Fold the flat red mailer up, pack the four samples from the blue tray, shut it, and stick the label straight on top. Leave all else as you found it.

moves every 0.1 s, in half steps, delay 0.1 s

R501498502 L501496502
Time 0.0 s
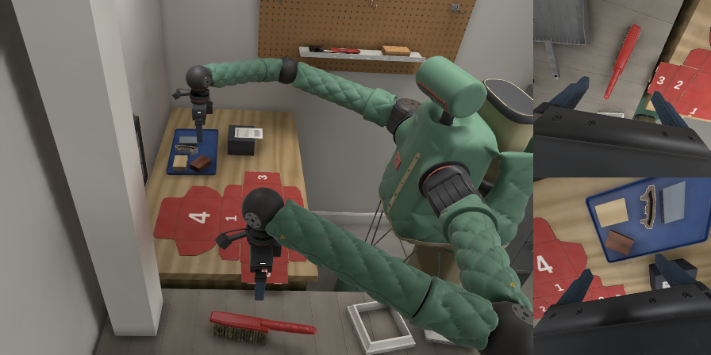C538 R453709581500600500496500600110e536681673 L508698408500600500496500600110e622662354

B499505499
B498516496
B496527492
B495534490
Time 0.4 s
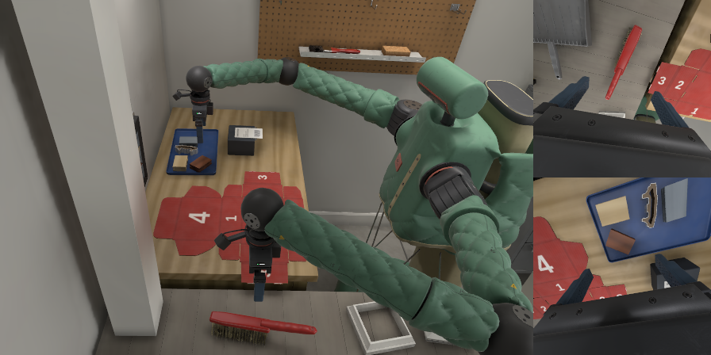C538 R454709580500600500496500600110e537681671 L508697405500600500497500600110e621662351

B495534491
B496527493
hold
B500503499
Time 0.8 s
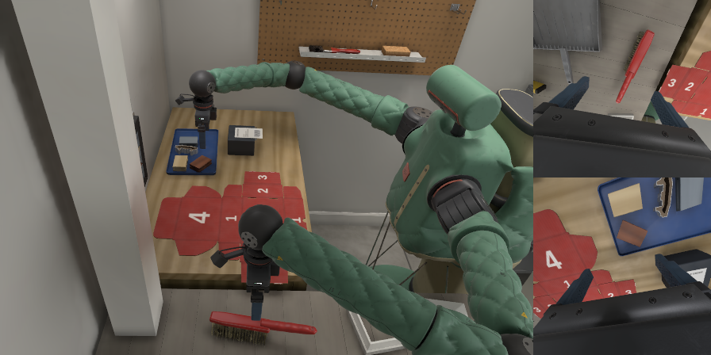C538 R457708570500600501499499600110e543681661 L507698395500600501499499600110e619662340

B500501500
L503496503 B499502499
B499503499
B500504500
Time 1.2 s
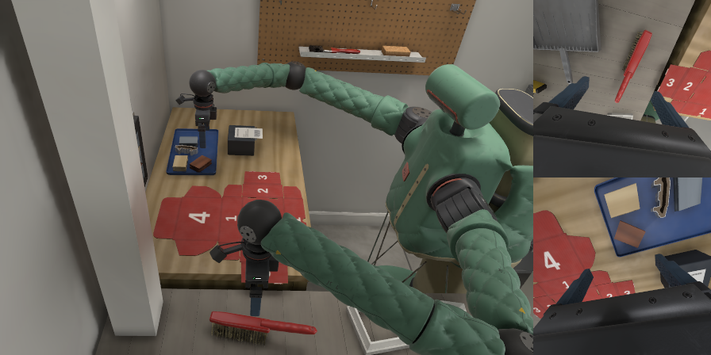C538 R457709572500600500499500600110e544681661 L507697397500600500499500600110e618662339

R502496498 B500505499
B499506498
B499506498
B499507498
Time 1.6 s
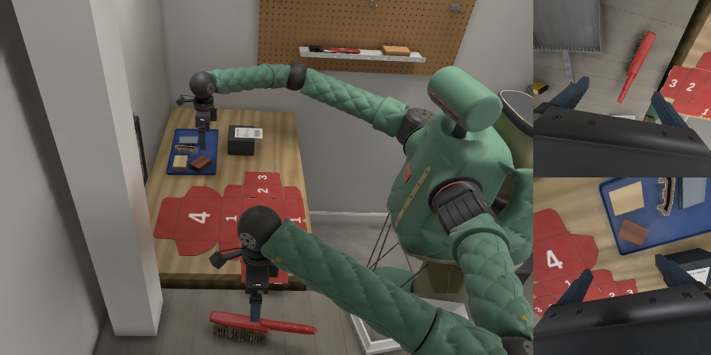C538 R458709570500600500499500600110e544681658 L507698394500600500499500600110e618662337

B499508498
B498508498
B498509497
B499510497
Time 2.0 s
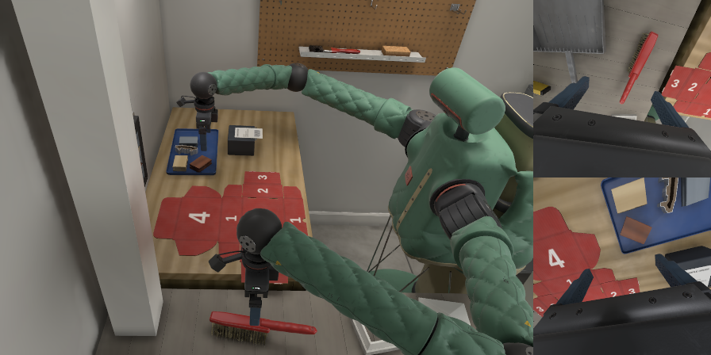C538 R459709568500600500500500600110e546681656 L507698392500600500500500600110e618662334

B499510497
B498510497
B498511497
B499511497
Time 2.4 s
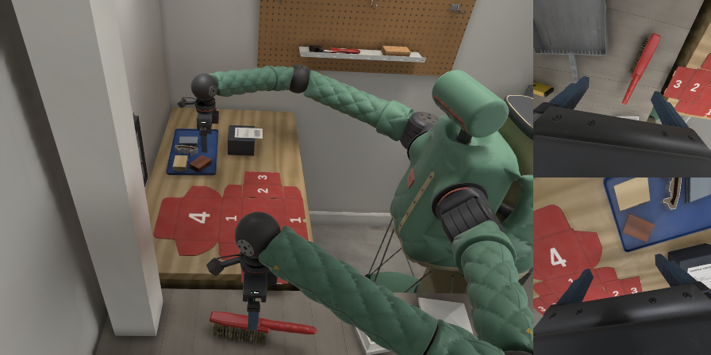C538 R460709566500600500501500600110e548681653 L506698389500600500501500600110e617662330

B499511497
B498511497
B498511498
B498510498
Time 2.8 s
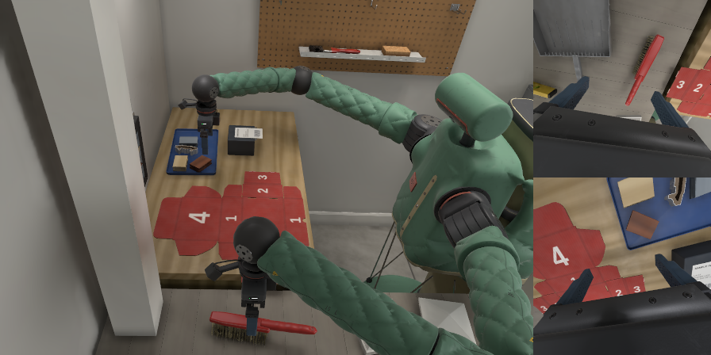C538 R461709563500600500502500600110e549681649 L506698386500600500502500600110e616662326

B498510497
B499510497
B499509497
B499509498
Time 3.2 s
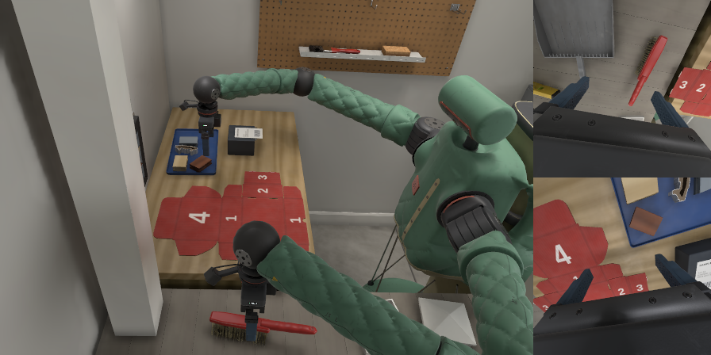C538 R462709560500600500503500600110e551681646 L505697383500600500503500600110e615662322

B499508498
B499507498
B498507498
B499507498
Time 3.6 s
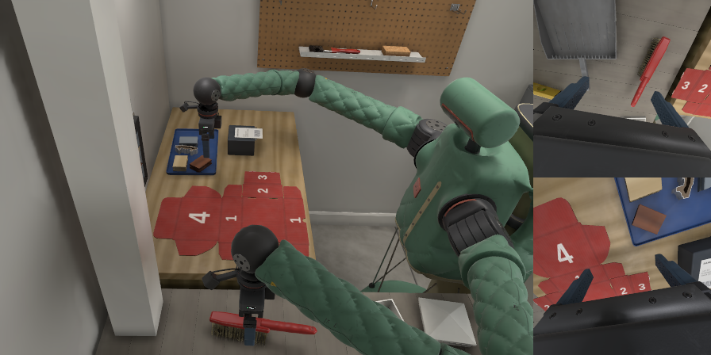C538 R462709558500600500503500600110e552681643 L505698381500600500503500600110e614662319

B499506498
B499505499
B499504499
B500503499
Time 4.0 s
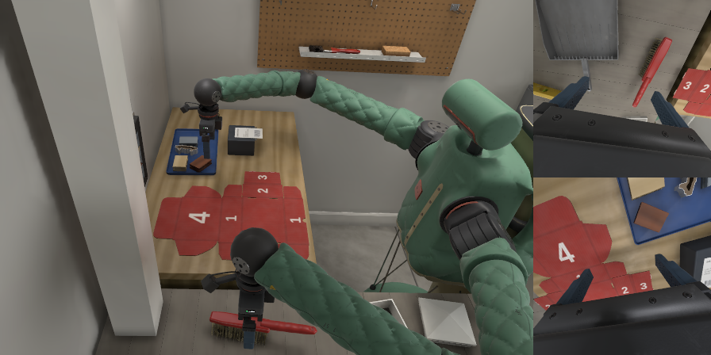C538 R463709556500600500504500600110e553681641 L505698379500600500504500600110e613662316

hold
B500501500
hold
hold
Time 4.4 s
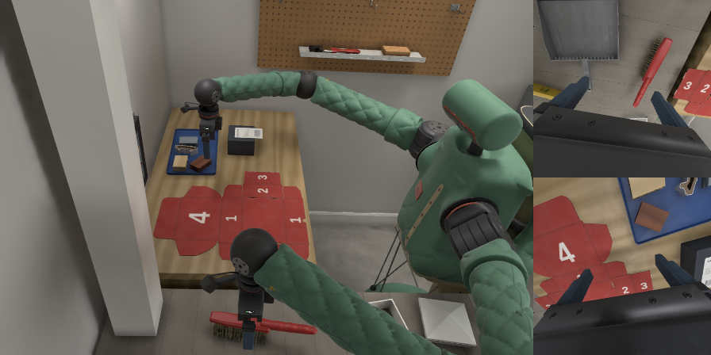C538 R463709556500600500504500600110e554681640 L504698378500600500504500600110e613662316

hold
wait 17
R502494502 L502494502
R502488502e492496490 L502488502e487488506
R504482501e492488490 L504480503e489480506
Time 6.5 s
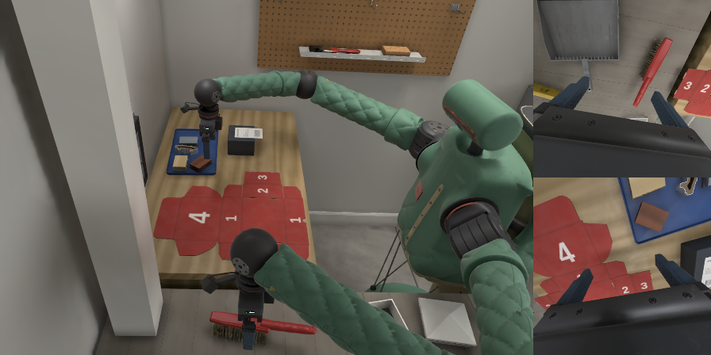C538 R463709556500600500504500600110e554681640 L504697378500600500504500600110e613662316

R504476501e492482490 L504474501e489472504
R502470502e492478490 L504468501e487468506
R502462502e492470490 L502462502e487460506
R504458503e492466490 L502458502e487456506
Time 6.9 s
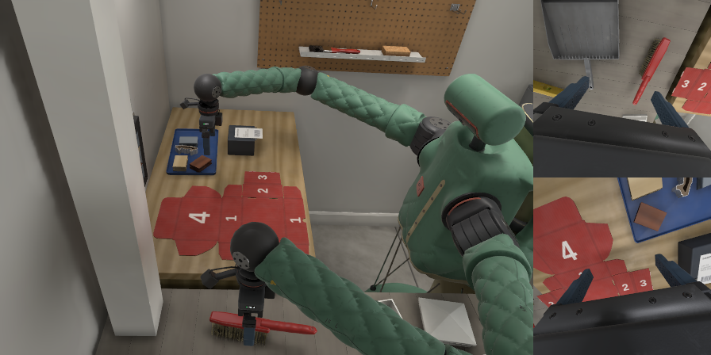C538 R463704556500600500504500600110e554676640 L505692378500600500504500600110e613657315

R502450502e492458488 L502450502e487450506
R502448502e492458488 L504446503e487452506
R502442500e490458486 L504440503e486450508
R502450500e492462488 L502450502e486452508
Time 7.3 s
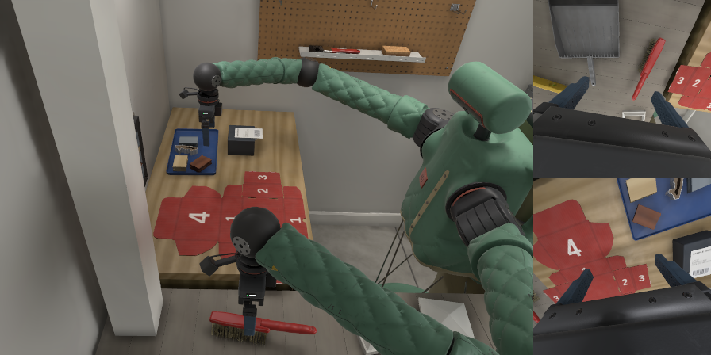C538 R463694556500600500504500600110e554667640 L505683378500600500504500600110e613648315

R504460503e492468488 L502458502e487458506
R504460503e492468490 L502458502e487460506
R502458502e492466488 L502458502e487458506
R502462502e492468488 L504462501e487460506
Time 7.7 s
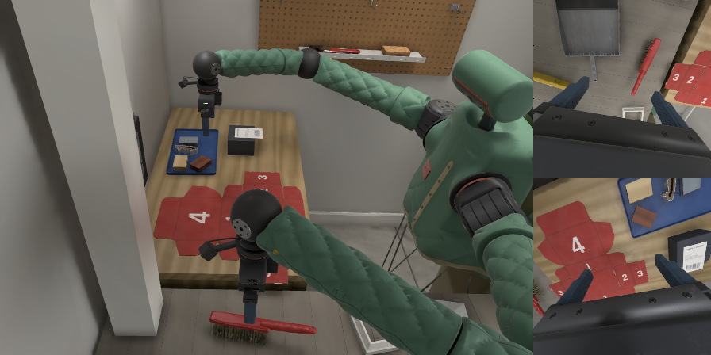C538 R463686556500600500504500600110e554658640 L504674378500600500504500600110e613639316

R504462501e492470488 L504462501e487460506
R504460501e492468488 L502458502e487458506
R502460502e492468488 L502458502e487458506
R502460502e490468488 L504458503e487460506
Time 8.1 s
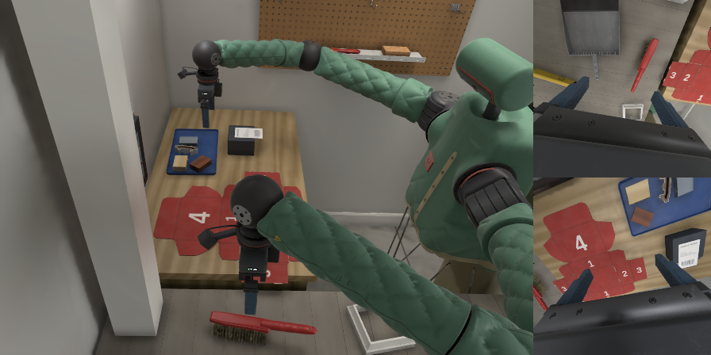C538 R463676556500600500504500600110e554650640 L504665378500600500504500600110e613631316

R502458502e490466488 L504458503e487458506
R504458503e492466488 L504458503e487456506
R504460503e492466488 L502458502e487456506
R504458503e490466488 L502456502e485456505
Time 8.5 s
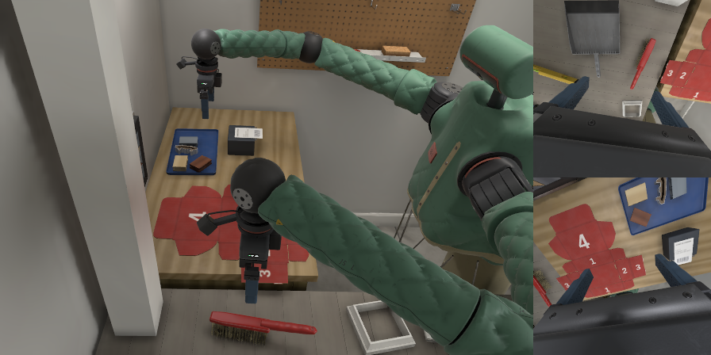C538 R463668556500600500504500600110e554642640 L505657378500600500504500600110e613623316

R502458502e490464488 L504458503e487454506
R502454500e490462488 L504454503e487452506
R504456501e490462488 L504454503e487452506
R504454503e490460488 L502452502e484452507
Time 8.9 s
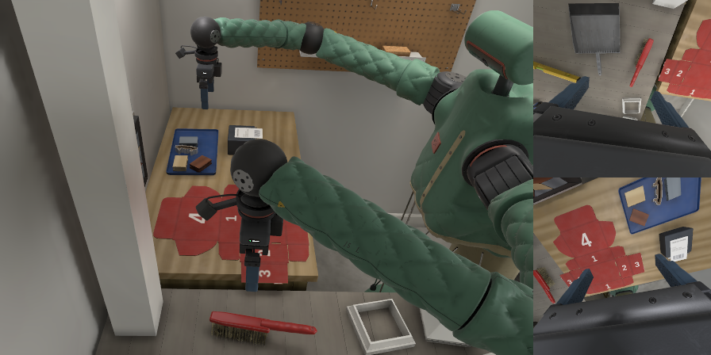C538 R463659556500600500504500600110e554633640 L505648378500600500504500600110e613614316

R502456502e490462488 L502454502e484454507
R502456502e490464488 L504456503e487454506
R502454502e490462488 L504454503e487452506
R504452503e490460488 L504452503e486450508
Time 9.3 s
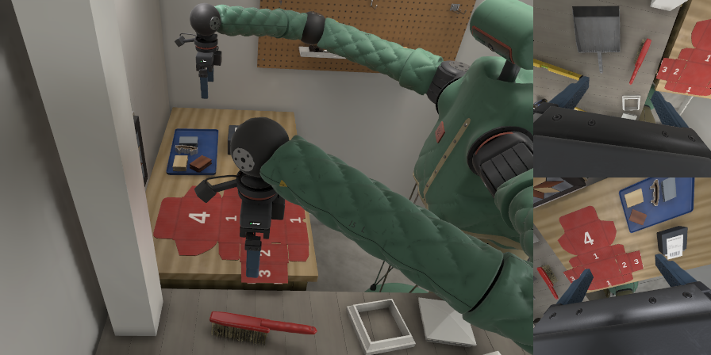C538 R463650556500600500504500600110e554623640 L504639378500600500504500600110e613605315

R504454503e490462486 L502452502e484452507
R504460503e490468488 L504458503e484456507
R502456502e490464486 L502456502e484454507
R502458502e490466486 L502458502e484456507
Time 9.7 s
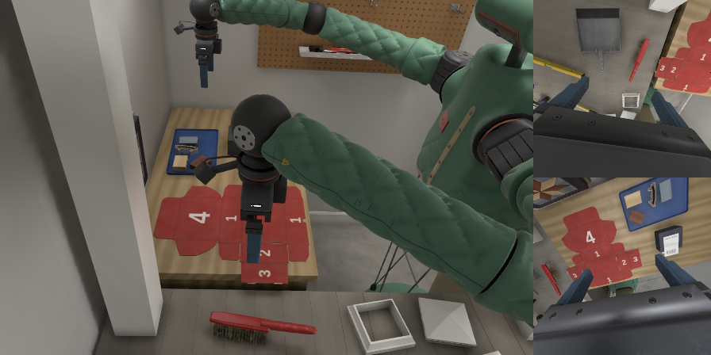C538 R463642556500600500504500600110e554614641 L504631378500600500504500600110e613596316

R504460503e490468486 L504458503e485458505
R504456501e490464488 L504454501e485454505
R504452501e490458486 L504450501e484450507
R504458503e490464486 L504456503e484452507
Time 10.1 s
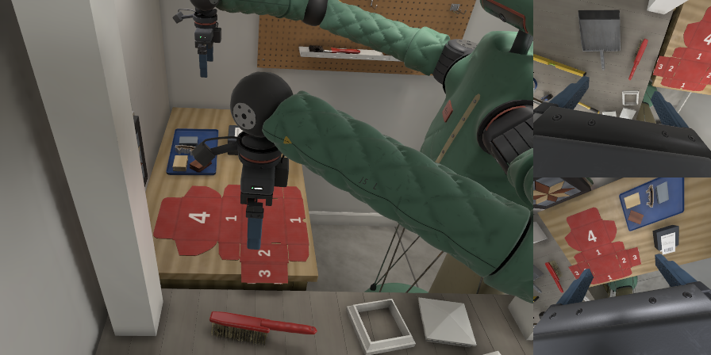C538 R463632556500600500504500600110e554606641 L504621378500600500504500600110e613587315

R504460503e490468486 L504460503e484456507
R502460502e488468486 L504460503e484456507
R502458502e488466486 L504456503e484456507
R504460503e490466486 L504458503e483456507
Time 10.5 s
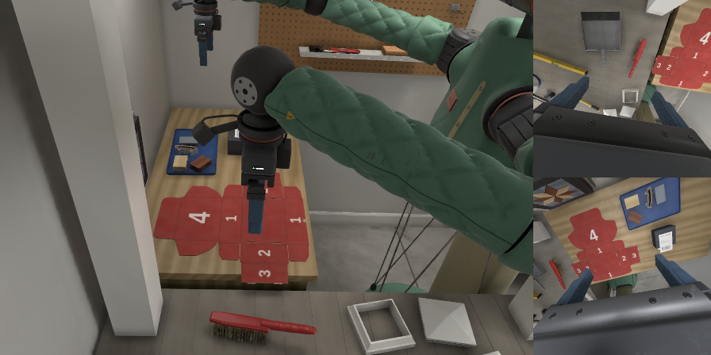C538 R463624556500600500504500600110e554597641 L505613378500600500504500600110e614578315

R504456503e490464486 L504456503e483454507
R504456503e490462486 L504454503e483452507
R504458503e490462486 L504456503e484450507
R504466503e490468486 L504466503e484456507
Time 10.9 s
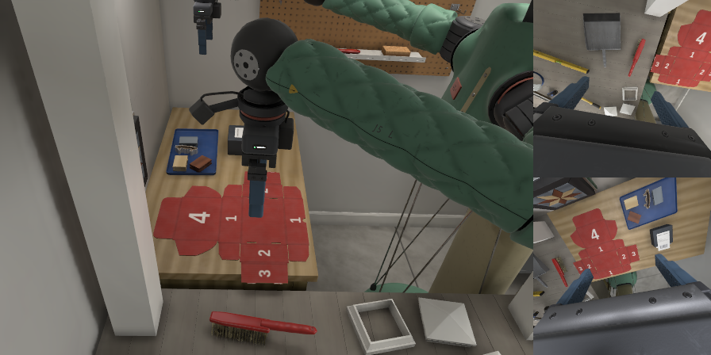C538 R463615556500600500504500600110e554588641 L504604378500600500504500600110e614570315

R502472502e488476486 L501472504e483462507
R502478502e488484486 L501478504e483472507
R502488502e488494486 L504486503e484482507
R504494503 L504492501
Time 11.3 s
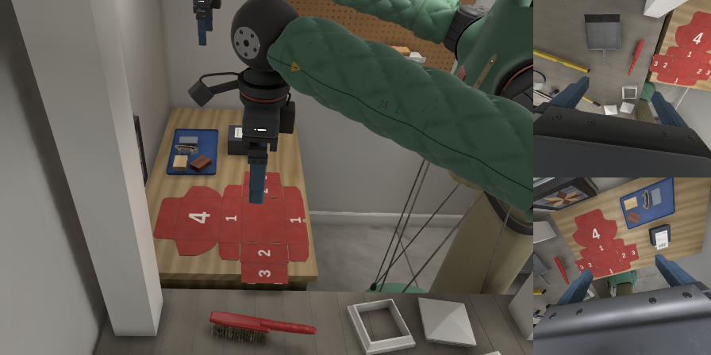C538 R463609556500600500504500600110e554582641 L504598378500600500504500600110e614563315

hold
hold
hold
R512532500500500500460 L499532528500500500460
R523568498500498500460 L495570554500500500460
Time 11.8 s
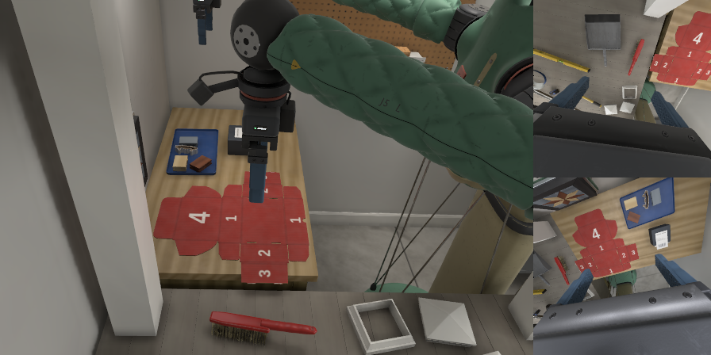C538 R463609556500600500504500600110e554581641 L504598378500600500504500600110e614562315

R525584498500498500460 L491586565500500500460e450494522
R523584498500498500460 L491586565
R525582494498498500460e500540502 L491582561500500502460
R528580493498498500460e500536502 L494586558500500500460
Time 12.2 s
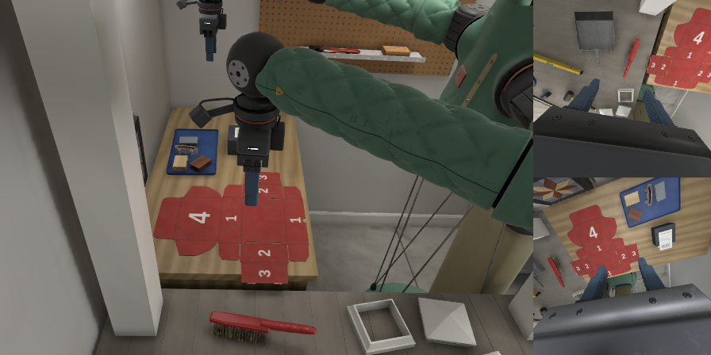C538 R467626555500600501503499600044e556590644 L502615390500600500504500600070e607563318

R527576495500498502476 L496586556500500500460
R527582497 L497588554502498500471e440506528
R525580494500498500500 L495586554e438502532
R525584494 L493592554500498502500e433508535
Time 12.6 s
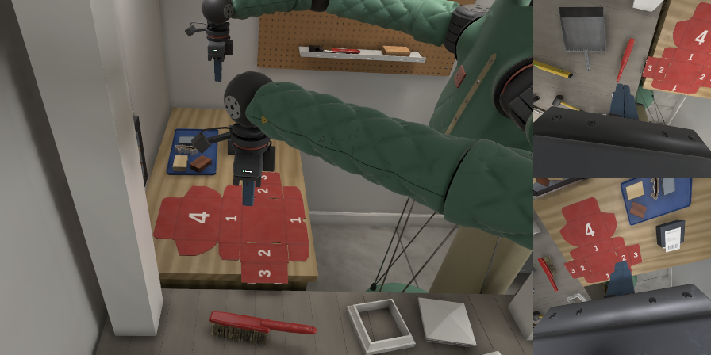C538 R473644553500600500501500600000e558597647 L500635402501600500503500600000e598564322

R525580496 L493590552e433516535
R525584496498498500500 L495592552500498500500e430518539
R525580496 L493588552e430518541
R527580495500498500500 L493592552e430522543
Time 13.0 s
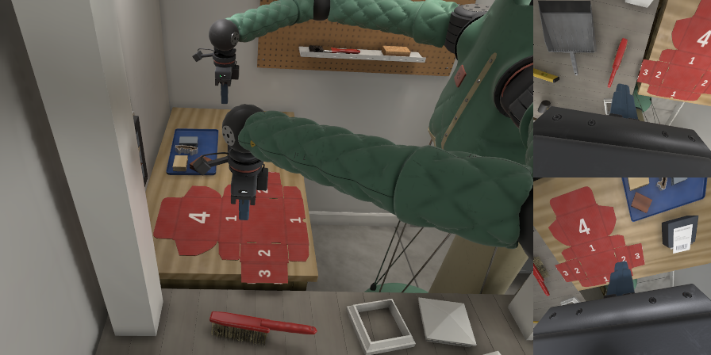C538 R477663552500600500500500600000e560605649 L498656413500600500502500600000e586567328

R525580496 L495590552500498502500e429526546
R523582496500498500500 L495590550e431530547
R521584498 L495592552500498500500e428532552
R519584497 L493592552e427538556
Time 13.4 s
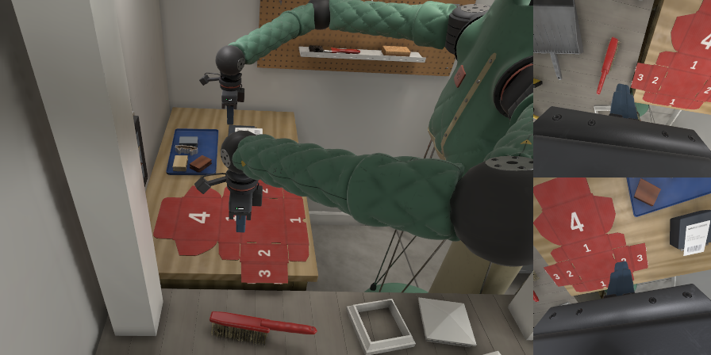C538 R482681550500600500499500600000e562614649 L496676424500600499501501600000e574571336

R514582498 L493590552e431540557
R513584498500498502500 L495592552502498502500e433546559
R510584500 L493590550e437550560
R510584500 L493590550500498500500e438554562
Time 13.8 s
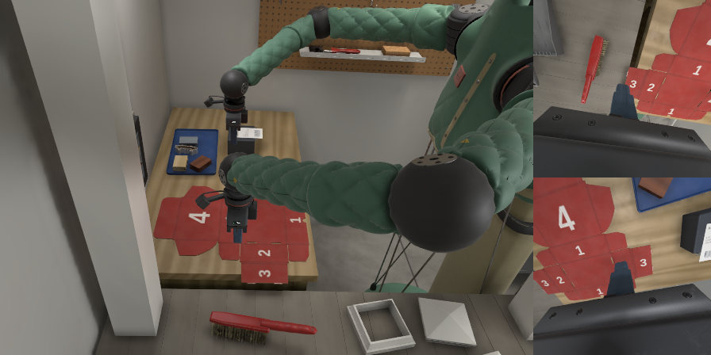C538 R485700550500600500498500600000e563622648 L494697435500600500500500600000e561579346

R511584498 L495590550500498500500e442566563
R508584499e493532481 L495590552e455590551
R508586499e497544473 L493590552500498502500e458594554
R506582499e499550471 L493590554e456582563
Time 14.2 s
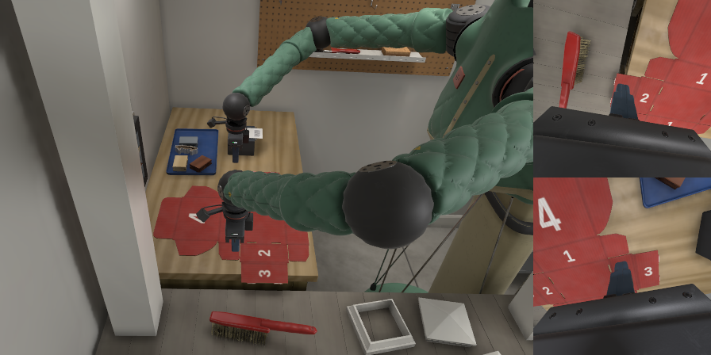C538 R487719549500600500497500600000e563630645 L493718446501600500499500600000e550592357

R511586498e497552469 L492590556e455572573
R509578497e495546471 L493584552e463568573
R506548499 L496550534e475546548
Le490520521
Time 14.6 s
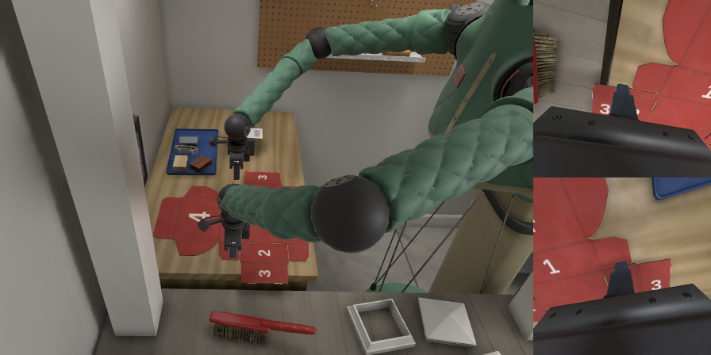C538 R488736549500600500497500600000e564639641 L491735456500600500498500600000e542606369

hold
L504494499
hold
hold
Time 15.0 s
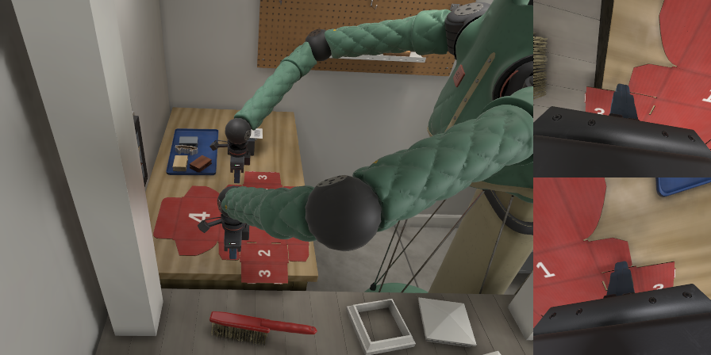C538 R488740549500600500497500600000e564640641 L491740459500600500498500600000e542608371

hold
R502496500 L502496500
hold
hold
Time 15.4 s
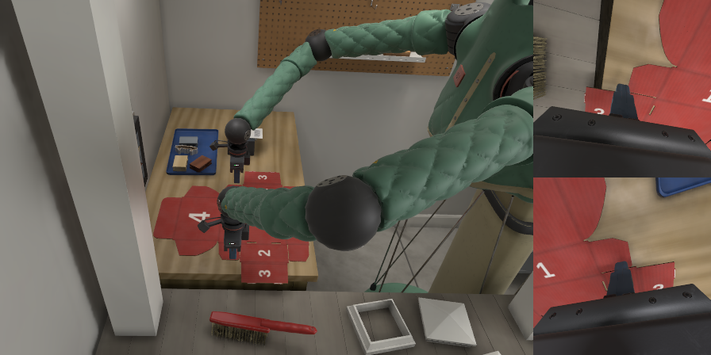C538 R488740549500600500498500600000e564640641 L490740459500600500498500600000e542608371

R502496500 L502496498
hold
Re500520488
Re512546488
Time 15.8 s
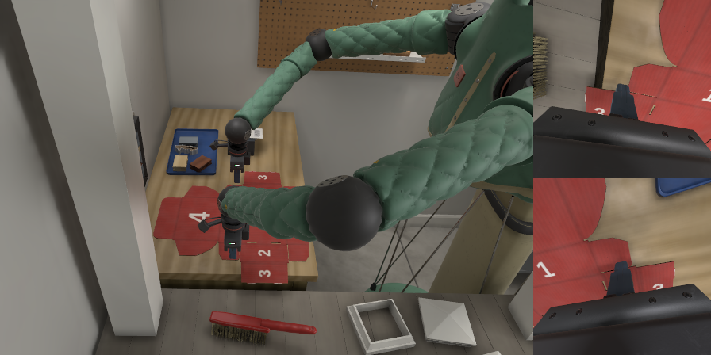C538 R488739549500600500498500600000e564640641 L490739459500600500498500600000e542608371

Re523564486
Re525568484
Re526568480
Re526570476
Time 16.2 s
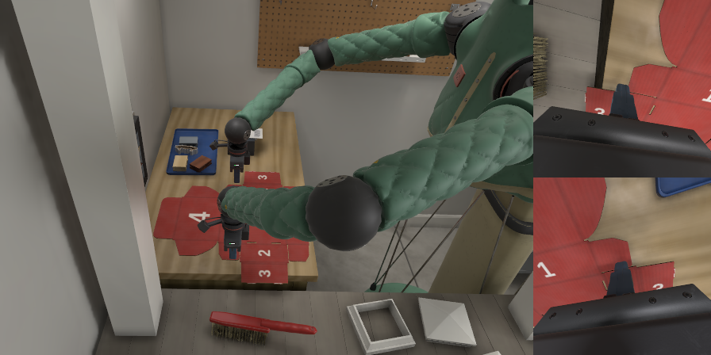C538 R488739549500600500498500600000e569650641 L490739459500600500498500600000e542607371

R502498498e525568474
R502498498500500500500e524566470
Re524566468
Re525564464 L502496500
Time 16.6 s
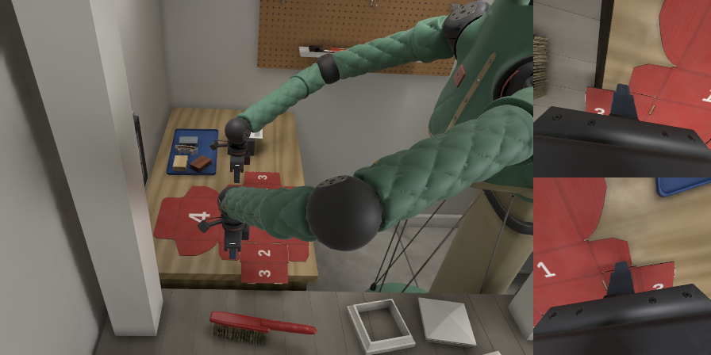C538 R488739549500600500498500600000e576664638 L490739459500600500498500600000e542608371

Re525562462
R502498498e524562457
Re524560455
Re523560451
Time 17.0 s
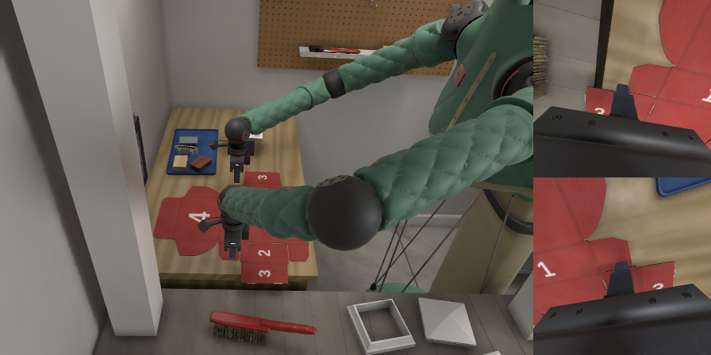C538 R488739549500600500498500600000e583677633 L490739459500600500498500600000e542608371

Re523558449
Re522556445
Re522554441
Re521550439
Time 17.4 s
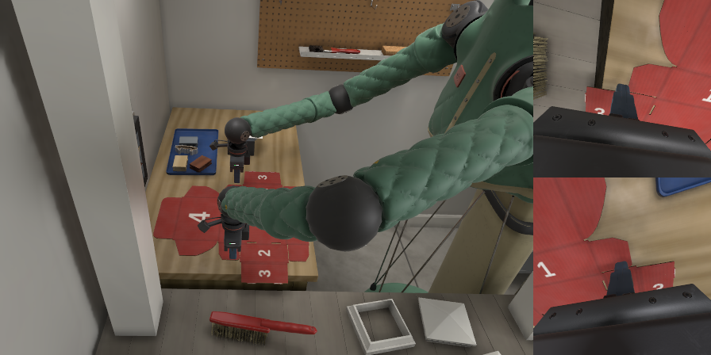C538 R488739549500600500498500600000e591690624 L490739459500600500498500600000e542608371

Re516542446
hold
hold
hold
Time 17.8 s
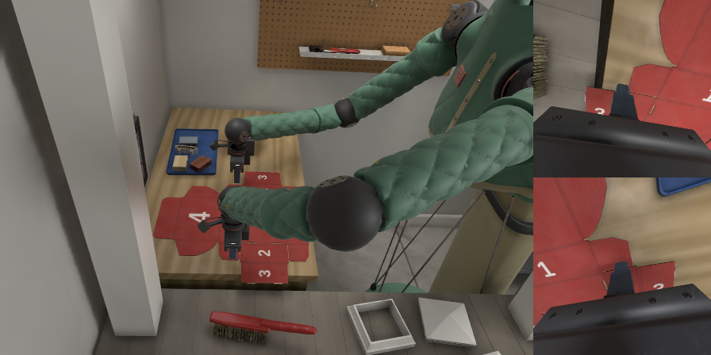C538 R488740549500600500498500600000e596698616 L490739458500600500498500600000e542608371

hold
R498520502 L500520502
R496540501 L495540503
R498540500 L497540504
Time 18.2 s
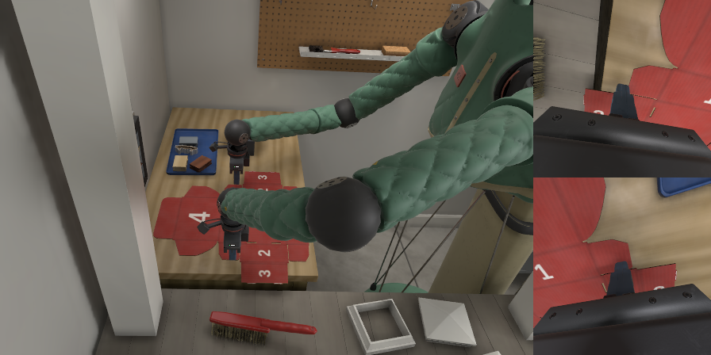C538 R488741549500600500498500600000e595698615 L490741459500600500498500600000e541609371

R500526500 L500526502
R502510500 L502512500
R502508500
hold
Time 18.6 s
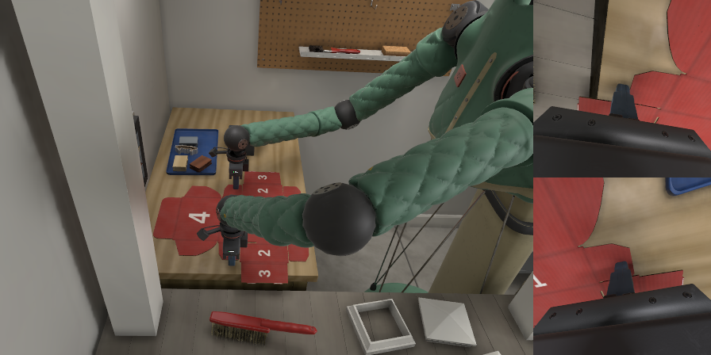C538 R487747549500600500498500600000e596699614 L489748459500600500498500600000e541614374

hold
L500498510e491506519
L499496518e488504524
L499482516e491500517
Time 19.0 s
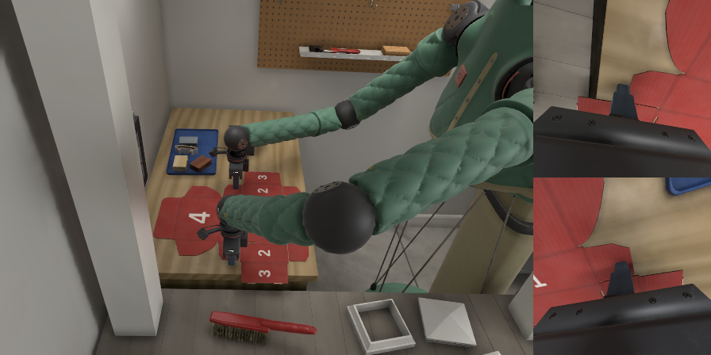C538 R487747549500600500498500600000e596699614 L489748459500600500498500600000e540614374

L502466514e495492507
L502454521e495486505
L501450529e492486511
L501452543e489486518
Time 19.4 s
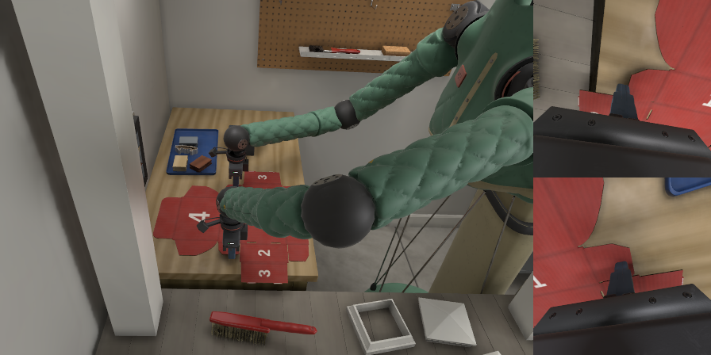C538 R487747549500600501498499600000e596699614 L489741462500600499498501600000e540610375

L500458557e482490531
L500474571e478504545
L500492581e474518558
L501512577502500500500e475528563
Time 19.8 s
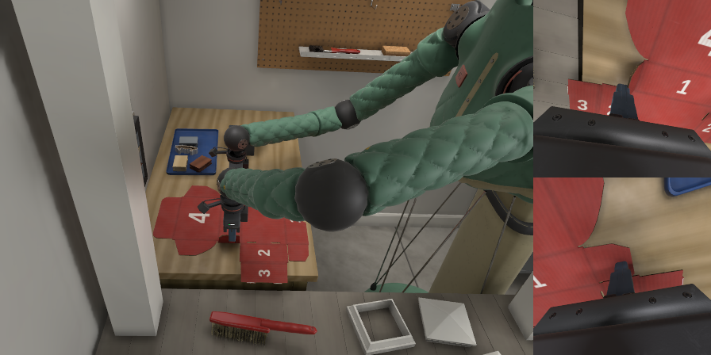C538 R487747549500600500498500600000e596699614 L489734474500600499498501600000e537606380

R504504503 L500528571e476536567
R503490509 L503540553
R500478522 L502544533
R498478544 L503536517
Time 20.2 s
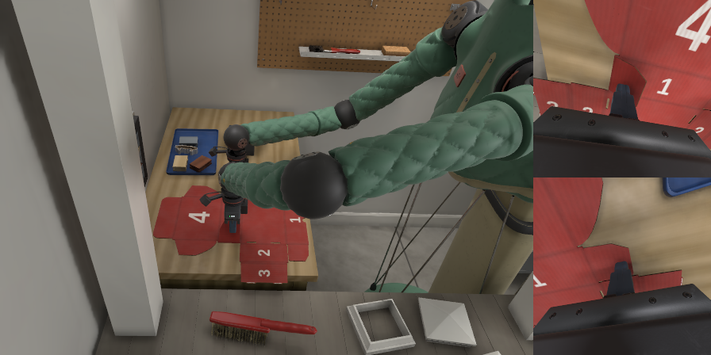C538 R487746549500600500498500600000e596699614 L488740486500600500498500600000e532611392

R500492557 L503526507
R503512539 L504512501
R502520511
R501514482
